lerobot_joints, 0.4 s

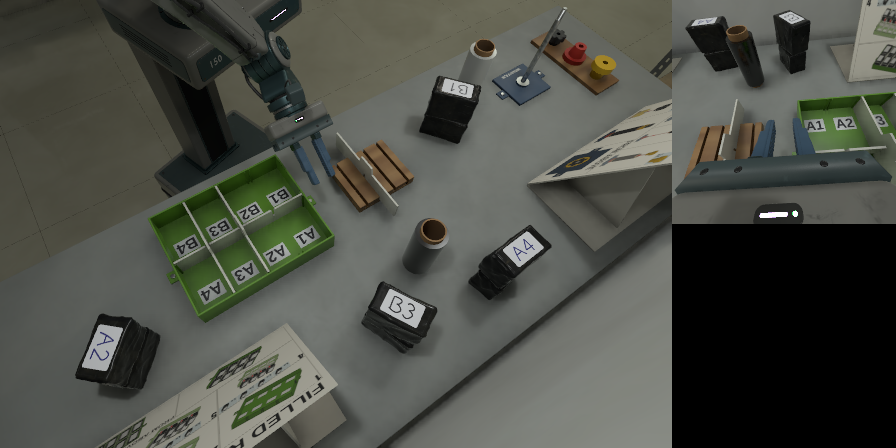R joints 56 51 43 141 15 -58 142, 523 -139 115, 76 -24 -61, -31 -95 0, 24. Torso joints 563. Camera 792 -460 741, -26 37 -89, 78 62 3
{"j1.pos": 55.7, "j2.pos": 51.5, "j3.pos": 42.5, "j4.pos": 140.8, "j5.pos": 15.3, "j6.pos": -58.4, "j7.pos": 141.5, "grip.pos": 22, "t1.pos": 563.5}

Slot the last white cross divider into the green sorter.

{"j1.pos": 42.2, "j2.pos": 53.3, "j3.pos": 46.7, "j4.pos": 140.6, "j5.pos": 28.7, "j6.pos": -67.5, "j7.pos": 142.1, "grip.pos": 22, "t1.pos": 564.0}
